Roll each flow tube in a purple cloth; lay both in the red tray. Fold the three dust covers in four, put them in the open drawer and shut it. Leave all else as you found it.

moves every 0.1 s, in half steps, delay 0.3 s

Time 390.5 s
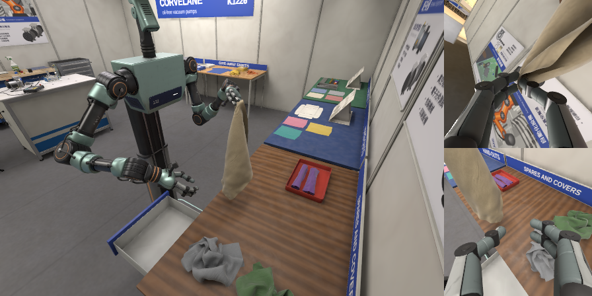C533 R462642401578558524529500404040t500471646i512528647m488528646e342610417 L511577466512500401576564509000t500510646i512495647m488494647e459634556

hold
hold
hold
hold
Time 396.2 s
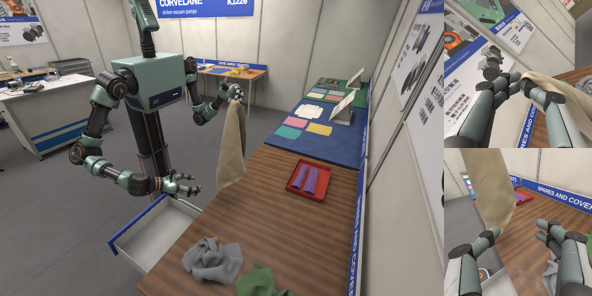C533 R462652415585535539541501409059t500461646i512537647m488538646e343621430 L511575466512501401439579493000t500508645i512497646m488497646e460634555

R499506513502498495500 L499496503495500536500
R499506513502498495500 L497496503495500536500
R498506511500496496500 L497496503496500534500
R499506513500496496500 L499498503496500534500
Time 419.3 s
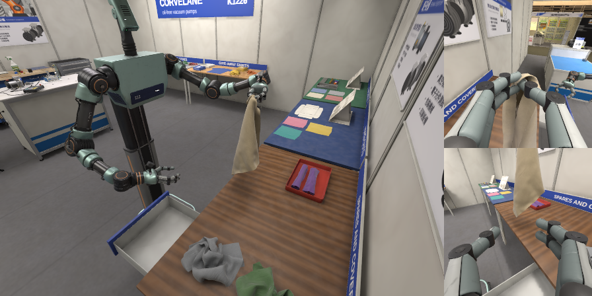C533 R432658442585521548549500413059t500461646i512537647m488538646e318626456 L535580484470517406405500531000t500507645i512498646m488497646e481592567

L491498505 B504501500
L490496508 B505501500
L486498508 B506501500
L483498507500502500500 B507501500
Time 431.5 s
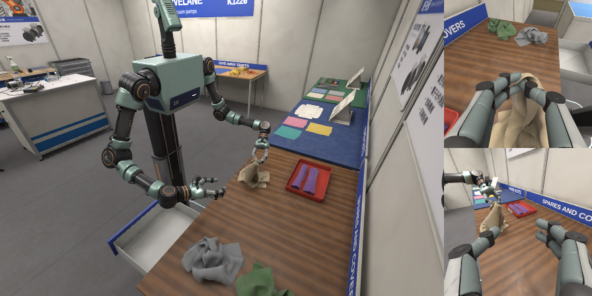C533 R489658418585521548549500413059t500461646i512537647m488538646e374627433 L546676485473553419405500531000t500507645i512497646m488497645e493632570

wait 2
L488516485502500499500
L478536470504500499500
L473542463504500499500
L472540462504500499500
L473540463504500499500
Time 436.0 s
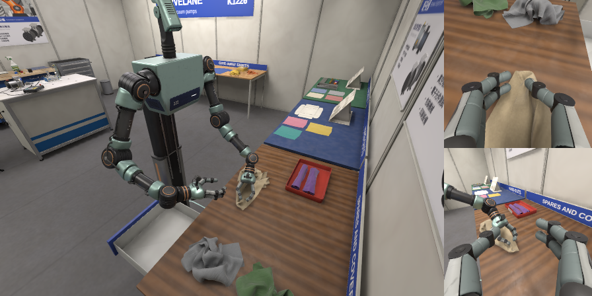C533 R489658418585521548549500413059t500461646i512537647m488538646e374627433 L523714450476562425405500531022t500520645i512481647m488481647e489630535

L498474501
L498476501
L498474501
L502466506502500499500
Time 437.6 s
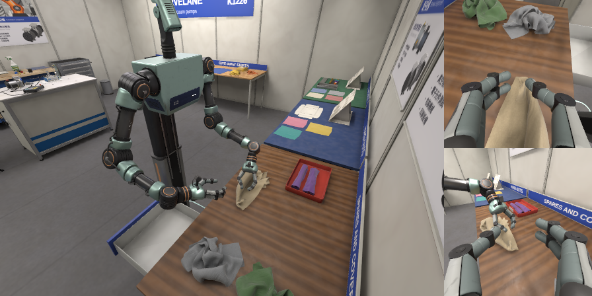C533 R489659418583523551554495416056t500463646i512536647m488536646e376627432 L525696454474566430407503537026t500522645i512479647m488479647e479634540

R500512500475474501500t500504500m500495500 L508490527505524485500
R500510500475474501500t500506499i500495499 L506490528505526485500
R500510500477474501500t500501500i500498500 L506490528506526487500
R500512500475474501500 L508488527506524487500
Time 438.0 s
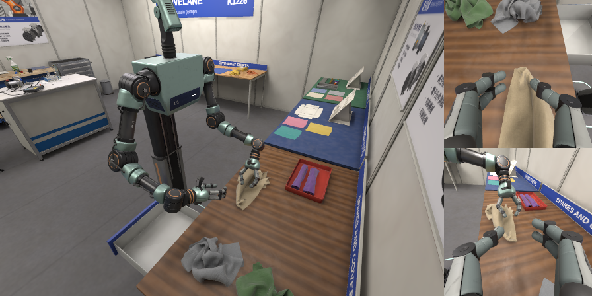C533 R489663417571535561569481430044t500469646i512530647m488530646e383627428 L528695459469572438416510554039t500529645i512472647m488472647e483633541

R502510499475474501500 L508490525506524487500
R502510499477476501500 L508492525506524487500
R502512499477476501500 L508490527505524485500
R501510502475474501500 L508490527505526485500
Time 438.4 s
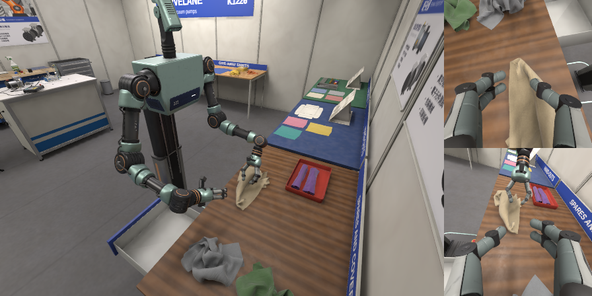C533 R489666416558547566581470450040t500471645i512528647m488528646e391628426 L529693465466578447429516569040t500529645i512472647m488472647e485633541

R501510502475474501500 L506492528508526486500
R501512502475474501500 L508490525508524486500
R502512499475474503500 L508490525505524485500
R502510499475474501500 L508490525505526485500
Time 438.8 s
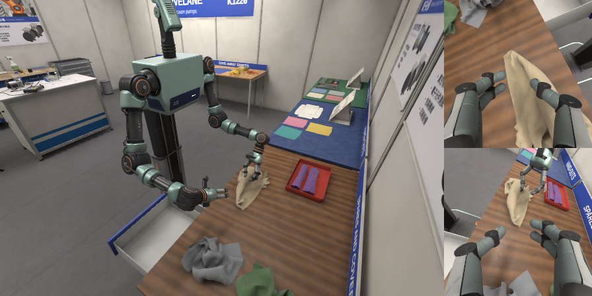C533 R489669416545560566589463473040t500471646i512528647m488528646e398629425 L531691471465584457446520582040t500529645i512472647m488472647e486632541

R500510500475476501500 L506490526506524487500
R501510502475476501500 L506490526506524487500
R501512502475474501500 L506490526506524487500
R501512502475474501500 L506490526506524487500
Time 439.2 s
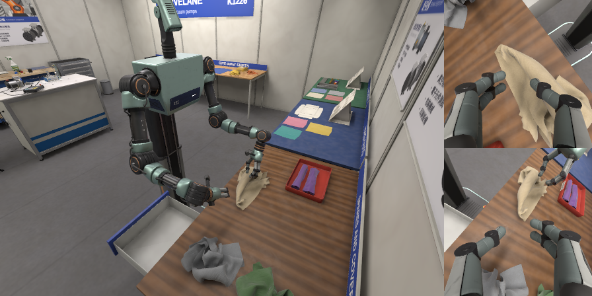C533 R489672415532572562592461498040t500471646i512528647m488528646e406629427 L533690476468589468465520591040t500529645i512472647m488472647e486632540

R501510502477474501500 L508490525505526485500
R501512502477474501500 L506492528507526484500
R499512503475476501500 L506492526508524486500
R499512503475474501500 L506490526506524487500
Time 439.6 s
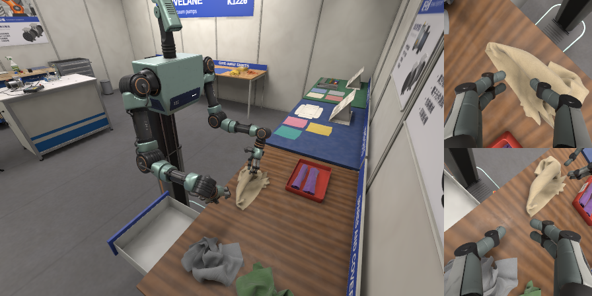C533 R489676415518584551590465526040t500471646i512528647m488528646e413631432 L535688483473594478487519597040t500529645i512472647m488472647e485632540

R499512503475474501500 L506490526505526485500
R501512502475474501500 L506490526505524485500
R499514503475474501500 L506490526506524487500
R499512503475476501500 L506492528508524486500
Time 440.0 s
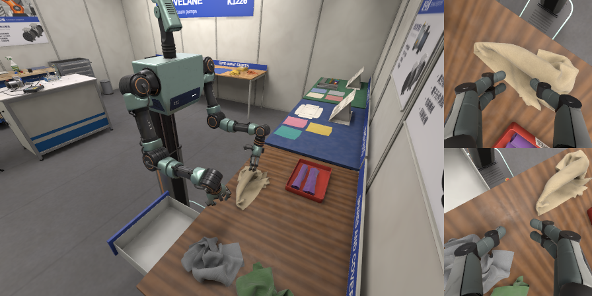C533 R489679415510592539584471546040t500471646i512528647m488528646e417632436 L537686488479597486505515599040t500529645i512472647m488472647e484633540

R501512502475474501500 L506492528507526484500
R500514500475474501500 L506490526505526485500
R498514501475474501500 L506490526506524487500
R499512503475474501500 L506490526505524485500
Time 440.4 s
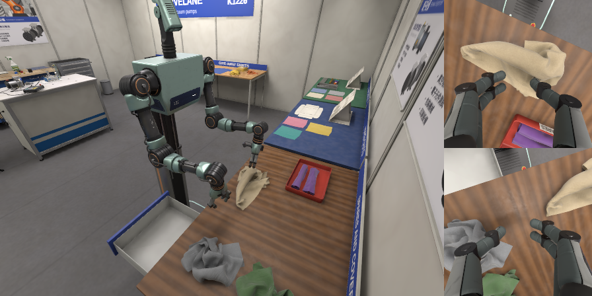C533 R489682414503597522573483566040t500471646i512528647m488528646e420633444 L539685493488599494525509596040t500529645i512472647m488472647e480633541

R499512503477476501500 L505492524506524487500
R499508503487486499500 L501496514503514492500
hold
hold
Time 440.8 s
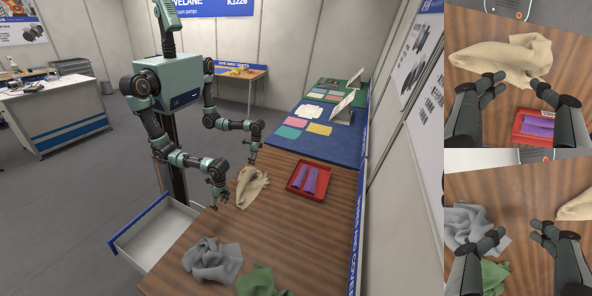C533 R489686414500600504558497581040t500471646i512528647m488528646e423634454 L541683499498600499543502590040t500529645i512472647m488472647e476634542

hold
hold
hold
hold
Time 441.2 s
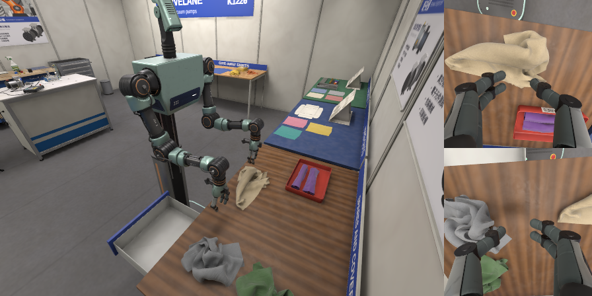C533 R489687414500600500555500584040t500471646i512528647m488528646e422634457 L541683500500600500547500588040t500529645i512472647m488472647e475635543

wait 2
B500501500
B501509500
B503523500
R502496506 B505538499
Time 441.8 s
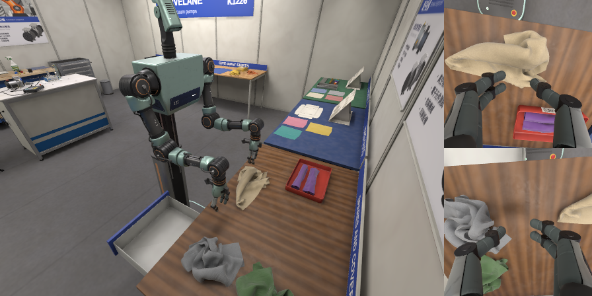C533 R489687414500600500555500584040t500471646i512528647m488528646e422634457 L541683500500600500547500588040t500529645i512472647m488472647e475635543

B507548499
B507553499
B507552499
B506544499
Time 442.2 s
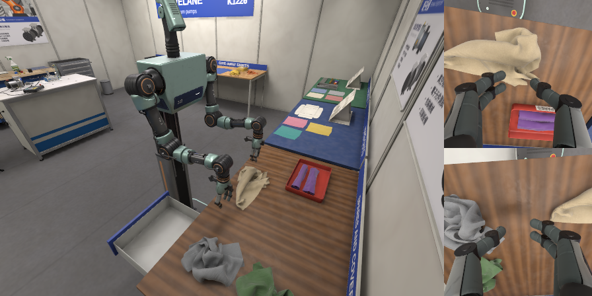C533 R496687422501600501555499584040t500471646i512528647m488528646e428634464 L548683508500600500547499588040t500529645i512472647m488472647e481635550

B504531500
B502514500
hold
hold
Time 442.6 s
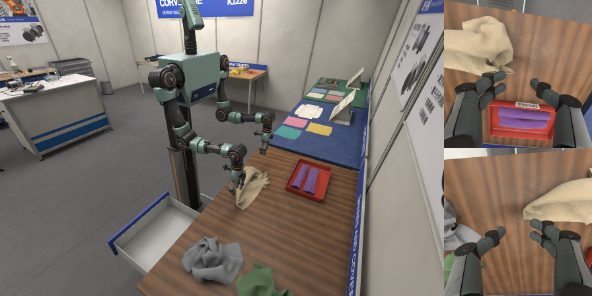C533 R512686440500600500555501583040t500471646i512528647m488528646e443634481 L564683526499600499547501588040t500529645i512472647m488472647e496635567

hold
hold
hold
hold
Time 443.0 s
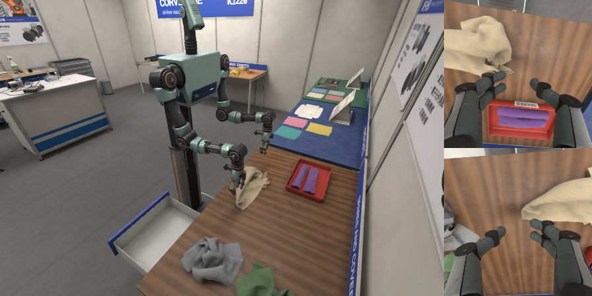C533 R511687439500600500555500583040t500471646i512528647m488528646e445634483 L563683525500600500547500588040t500529645i512472647m488472647e497635569

hold
hold
hold
R499508498t500502500i500498500m500499500 L498506494500484500500t500499500i500502500m500502500
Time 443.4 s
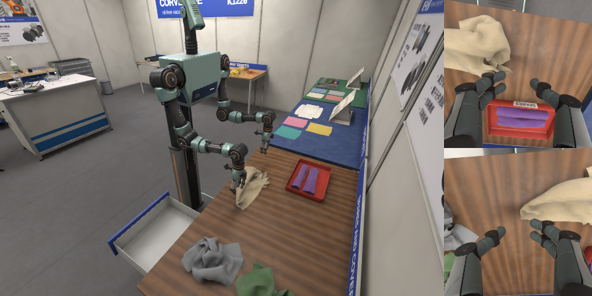C533 R512686440500600500555500583040t500471646i512528647m488528646e445634483 L564683526500600500547500588040t500529645i512472647m488472647e498635569

R503518501t500505500i500495500m500495500 L502514493500470500500t500498500
R504520500t500505500i500495500 L503518492500466500500t500492498i500506499m500507499
R504520500t500505500i500495500m500496500 L503518492500464500500t500498500i500502500m500502500
R504520499t500504500i500496500m500496500 L501516491499464498500t500493499i500506499m500506499
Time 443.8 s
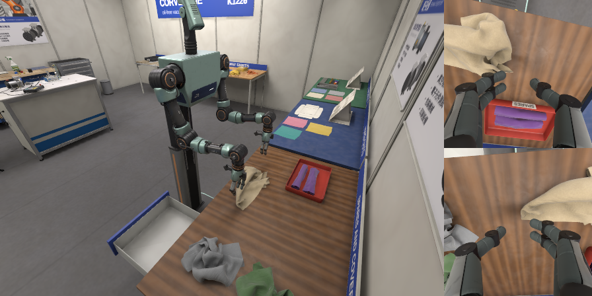C533 R512688440500600500555500583038t500472646i512527647m488528646e445634483 L564684525500600500540500592039t500528645i512473647m488473647e498635569

R504520499t500503499i500497499m500498500 L501516491499466498500t500502501i500499500m500498500
R504520499t500509497i500493498m500493498 L501516491500466500500
R503520501t500502500i500498500m500499500 L501516491500464500500
R504522500t500505499i500496499m500497499 L501516491500464500500
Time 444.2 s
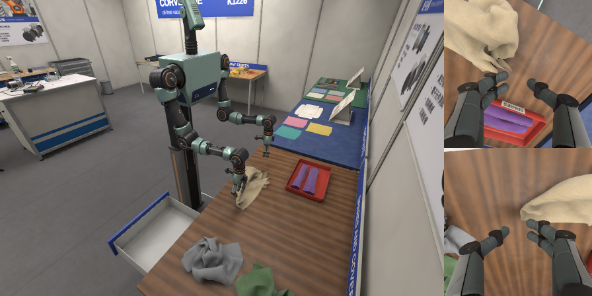C533 R513693440500600500555500583027t500478645i512521647m488522646e446634482 L565688523500600500514500599028t500523645i512477646m488478646e499634567

R504522500t500496502i500503501m500501501 L502516493500466500500
R504520499t500497501 L501516491500466500500
R502518499i500503501 L501516491499464498500
R502520499 L501516491499464498500
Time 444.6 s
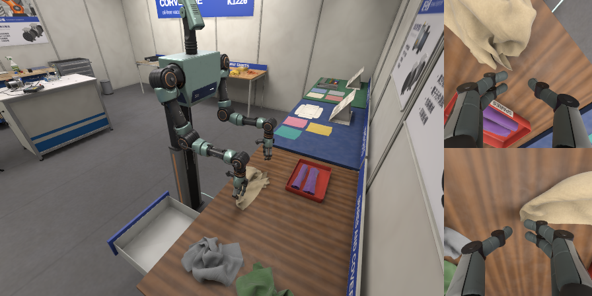C533 R515698439500600500555500583018t500483644i512517646m488519646e447634481 L566692521500600500487500599033t500526645i512475646m488475646e500634566

R502522499 L501518491500466500500
R504520499 L501518491500466500500
R504520500 L503516490498464501500
R504520500 L503516490498464501500
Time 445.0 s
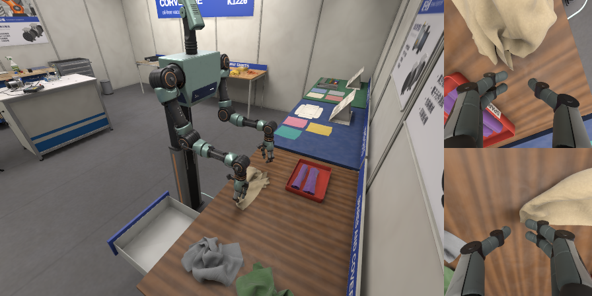C533 R516703439500600500555500583023t500479645i512520647m488520646e448633480 L566697519500600501461500592034t500526645i512475646m488475646e501633565

R504520499 L502518493499466498500
R504520499 L499530492498466501500
R502520499 L501540491495466504500
R504520499 L503544490495466504500
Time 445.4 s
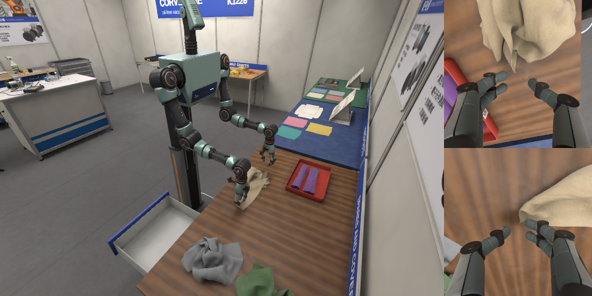C533 R517708438500600500555500583024t500479645i512520647m488520646e450633479 L567701516500600500437500578034t500526645i512475646m488475646e503632563

R504518500 L502542493494468502500
R501510502 L501524497496480501500
hold
hold
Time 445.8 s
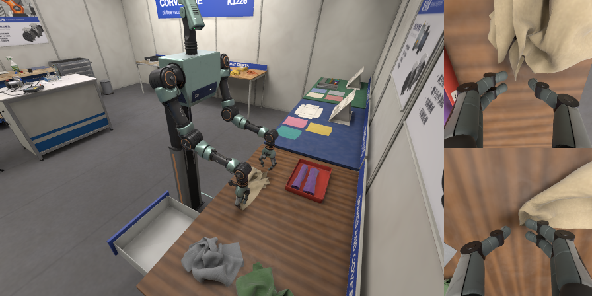C533 R518713438500600500555500583024t500479645i512520647m488520646e452632477 L567710514498600497420500559034t500526645i512475646m488475646e507632562

R498498501 L496498501
hold
R500500500 L498500501t500498500i500502500m500503500
R500510500 L498510501t500496499
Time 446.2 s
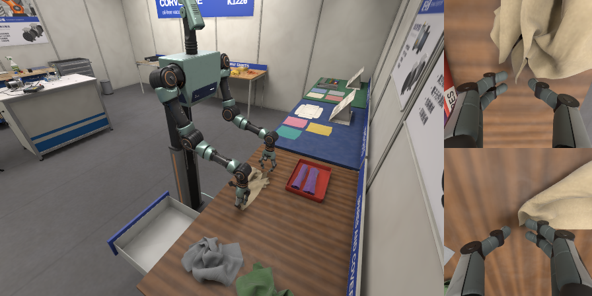C533 R518714438500600500555500583024t500479645i512520647m488520646e452631477 L568712514497600496416500554034t500526645i512475646m488475646e508631562

R498522501 L497522499t500498500
R498526501 L497528499t500495499i500503500m500503500
R498524501 L497526499t500501500i500501500m500500501
R498518501 L498518501
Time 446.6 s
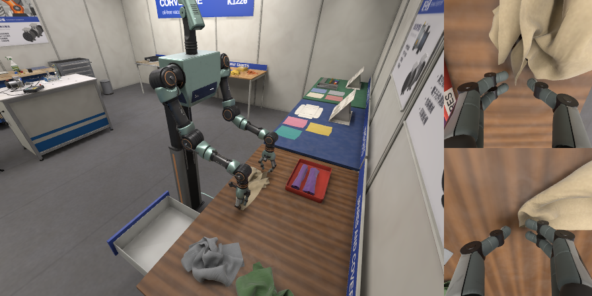C533 R518716438500600500555500583024t500479645i512520647m488520646e453631476 L567714514497600496416500555029t500523645i512476646m488477646e508631562

R498510501 L496510501t500502501m500499500
R498506501 L496506501
R497506503 L498506501
R499506503 L500506500
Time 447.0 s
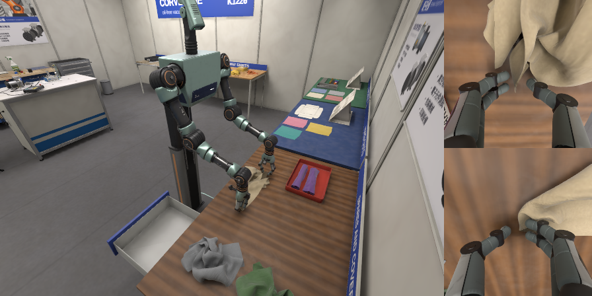C533 R518721438500600500555500584024t500479645i512520647m488520646e455630475 L567719513497600496416500555028t500523645i512478646m488477647e511630561

R500504500 L498506501
R498502501
hold
L500498500
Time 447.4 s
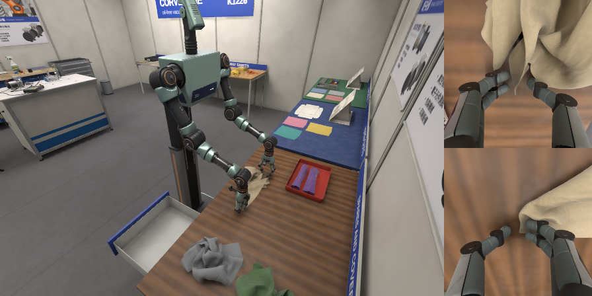C533 R518723438500600500555500583023t500479645i512519646m488520646e456630474 L567721513497600496416500555029t500523646i512478646m488477647e512630561

hold
Rt500504500i500497501m500496500 Lt500495500i500503501m500504500
R499502503t500505500i500496501 Li500504501m500505500
R500502504m500496500 Lt500495500i500504500
R498502505t500505500i500496500m500495500 L496498501t500495500i500506500m500505500
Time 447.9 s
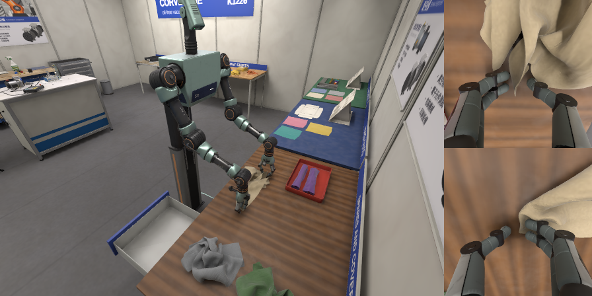C533 R518723438500600500555500583023t500479645i512519646m488520646e456630474 L567722513497600496416500555029t500523646i512478646m488477647e512630561

R497502503500500500500t500505500i500496500 Lt500495500i500506500m500505500
R499502503t500505500i500496500m500495500 L497500499t500495500i500505500m500505500
R499502503t500505500i500496500m500495500 Lt500495500i500506500m500505500
R500502504t500505500i500497501m500495500 Lt500495500i500506500m500505500
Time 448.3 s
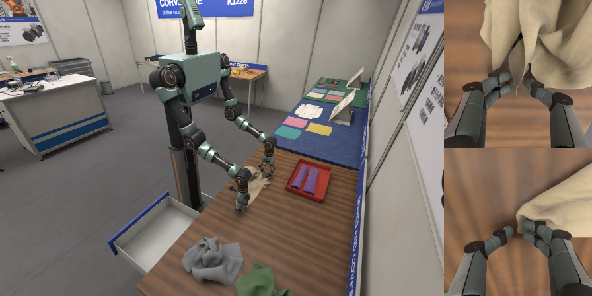C533 R519723439500600500555499583014t500485645i512515646m488515646e456630474 L567722513497600496416500555018t500518646i512482647m488482647e512630561

R498502505500500500500t500505500i500497501m500495500 L496498501t500495500i500506500m500505500
R498502505t500506500i500497501m500495500 Lt500495500i500506500m500505500
R500502506502500499500t500501499i500496500m500494500 Lt500495500i500506500m500505500
Ri500496500m500495500 Lt500495500i500506500m500505500
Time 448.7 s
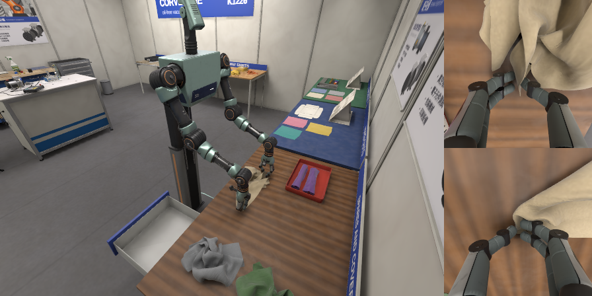C533 R519723439501600501555499583004t500490646i512511646m488510647e457629474 L567722513497600496416500555006t500511646i512489647m488488647e512630560

R500502504i500496500m500494500 Lt500494500i500507499m500506500
R498502505i500496501 L498498501t500494499m500506500
Ri500496501 Lt500492497i500508497m500505498
Ri500496500 Lt500481490i500517492m500514493
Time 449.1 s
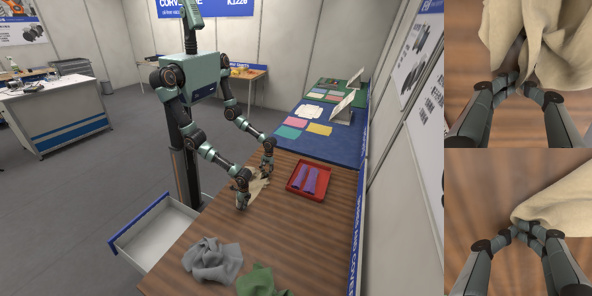C533 R520723440501600502555498583000t500491646i512507646m488505647e457629474 L566722513497600496416500555000t500507646i512494648m488493647e511630561

Rt500506498i500497499m500496498 Lt500473483i500524487m500521488
Rt500516493i500490495m500488494 Lt500470481i500526486m500523487
Rt500525486i500483490m500481489
Rt500527484i500480489m500480488
Rm500480488 Lm500520489
